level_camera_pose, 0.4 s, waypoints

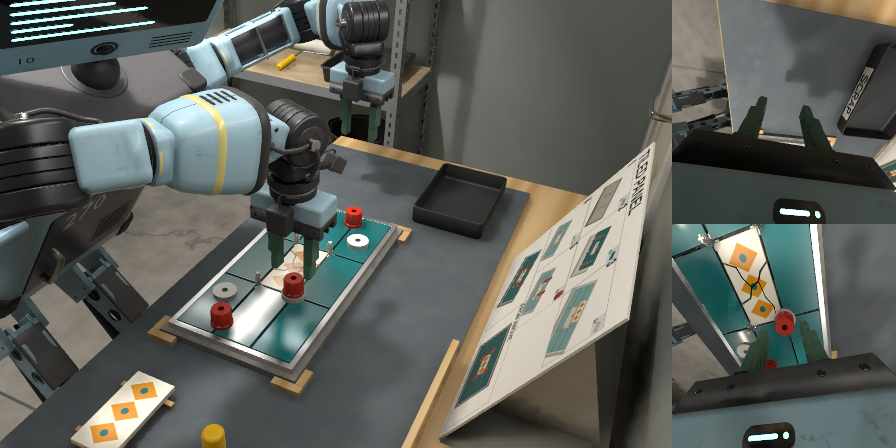R -40 572 752, 0 100 1, 88 0 -47, 43. L 65 544 1142, 1 100 0, 86 -1 -51, 47. Base. Camera 666, 2 55 83, 100 -4 0
R490643438500600501588500453043 L516636535501600500586499449047 B500500500

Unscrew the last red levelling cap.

R490651438500600501588500453043
